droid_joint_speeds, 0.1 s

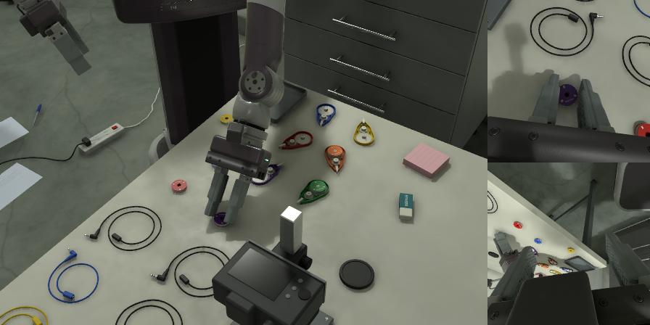R joints 41 16 -1 127 37 48 20, 352 -312 170, 24 37 -90, -97 1 -26, 94. L joints -23 75 -3 58 75 16 90, 678 -143 22, 53 -51 -68, -70 -71 -1, 27. Torso joints 605. Camera 1347 -279 777, -70 19 -69, 30 95 -4

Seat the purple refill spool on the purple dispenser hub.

[0.00, 0.00, 0.00, 0.00, 0.00, 0.00, 0.00, 0.00, 0.00, 0.00, 0.00, 0.00, 0.00, 0.00, 0.00, 0.99, 0.000]
